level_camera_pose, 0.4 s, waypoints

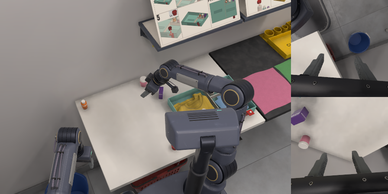R -23 1100 902, -46 86 21, -39 1 -92, 56. L -284 1103 520, 0 100 1, -100 0 5, 70. Base. Camera 1274, -2 79 62, 100 2 0
R494775476454586521461501408056 L429776380500600501400500505070 B500500500

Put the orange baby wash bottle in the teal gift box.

R474777474450582526454501411058 L427776378500600500400500503070
